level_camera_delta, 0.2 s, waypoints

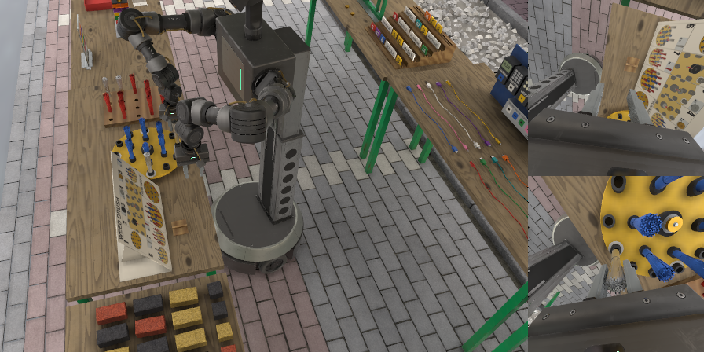R -329 1383 1467, 0 100 0, -100 0 -1, 26. L -195 1220 1063, 0 100 0, -97 0 -25, 42. Base. Camera 2343, 3 75 66, 100 -4 0

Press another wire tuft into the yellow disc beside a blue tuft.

R500499500500500500487 L500500500
